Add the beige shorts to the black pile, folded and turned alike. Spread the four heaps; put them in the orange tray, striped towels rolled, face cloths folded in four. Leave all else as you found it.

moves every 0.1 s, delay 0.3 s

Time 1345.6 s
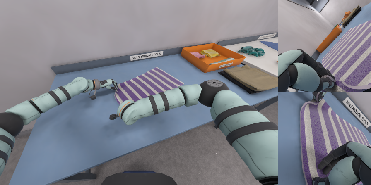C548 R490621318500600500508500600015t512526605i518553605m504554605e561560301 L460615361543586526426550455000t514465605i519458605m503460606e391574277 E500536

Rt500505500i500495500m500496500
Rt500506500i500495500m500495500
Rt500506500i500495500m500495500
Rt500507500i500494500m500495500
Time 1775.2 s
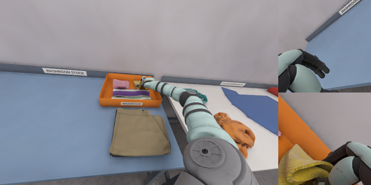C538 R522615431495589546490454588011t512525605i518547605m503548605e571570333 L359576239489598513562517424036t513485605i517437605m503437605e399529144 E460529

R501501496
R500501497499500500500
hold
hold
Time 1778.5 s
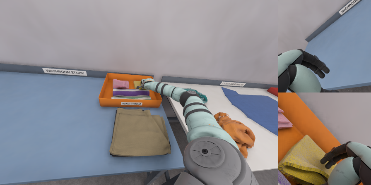C538 R522620427496593537490462592046t512510605i518568606m503569605e571569333 L359576239489598513562517424036t513485605i517437605m503437605e399529144 E460529

R501494498498500500500
R500493497498500500500
R501492497498500500500
R501490496498500500500
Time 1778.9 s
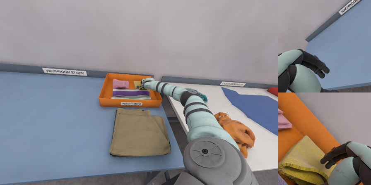C538 R522619427496593536490464593046t512510605i518568606m503569605e572568333 L359576239489598513562517424036t513485605i517437605m503437605e399529144 E460529

R501486495497500500500
R501483495496500499500
R502478493495500499500
R502472491494500499500e503480500
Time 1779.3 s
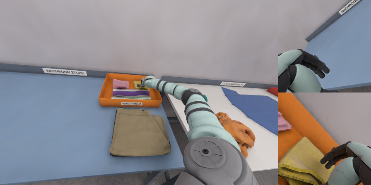C538 R522616426496594533490467594046t512510605i518568606m503569605e573566333 L359576239489598513562517424036t513485605i517437605m503437605e399529144 E460529

R504466487493500499500
R506461482492500499500
R505469484493500500500
R502484492496500500500
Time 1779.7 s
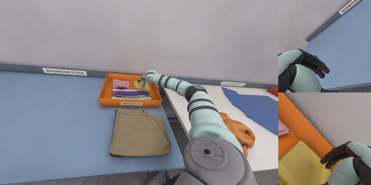C538 R523608423497597526489474596046t512510605i518568606m503569605e575559333 L359576239489598513562517424036t513485605i517437605m503437605e399529144 E460529

hold
hold
R501499499
R503498498 B500500501
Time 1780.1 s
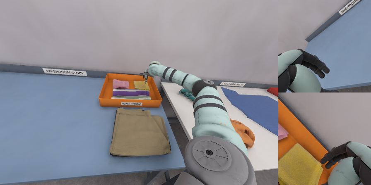C538 R524596417498598517489482598046t512510605i518568606m503569605e578552332 L359576239489598514562517424036t513485605i517437605m503437605e399530144 E460529

R508498498 B501500503
R513498497500501500500 B502501506
R518499497500503500500 B503502510
R523498496500503500500 B504503513
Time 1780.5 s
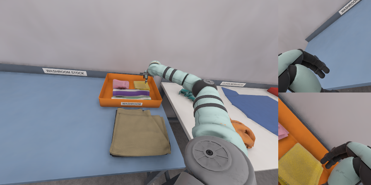C538 R525596417498599517489483598046t512510605i518568606m503569605e579552331 L359576239489598513562517424036t513485605i517437605m503437605e399530144 E460529

R528498495500503500500 B505503515
R531498494500504500500 B506503518
R535498493500504500500 B506503520
R537499492500504500500 B506504521
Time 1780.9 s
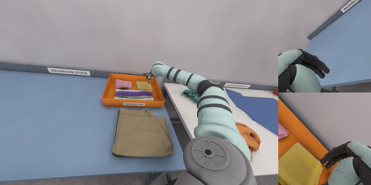C538 R532596416499599517492483598046t512510605i518568606m503569605e583550329 L359576239489598513562517424036t513485605i517437605m503437605e399530144 E460529

R538498491500504500500 B507504521
R537497490500504500500 B507504521
R537498491499504500500 B506504521
R535499491499504500500 B506504520
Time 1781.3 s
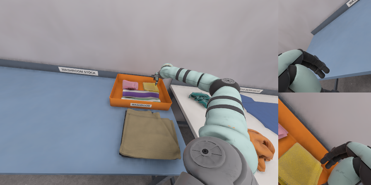C538 R548596414499598518498482598046t512510605i518568606m503569605e591544323 L359576239489598513562517424036t513485605i517437605m503437605e399530144 E460529

R533499490500504500500 B506503519
R529498491500504500500 B505503517
R524498492 B504503514
R518498493500502499500 B504502511
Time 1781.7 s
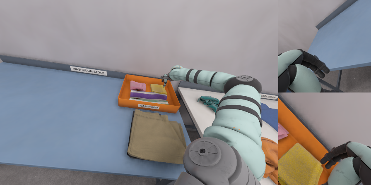C538 R564596410500599517504483598046t512510605i518568606m503569605e597536316 L359576239489598514562517424036t513485605i517437605m503437605e399530144 E460529

R513498494 B503501508
R509499497500501500500 B501501505
hold
hold
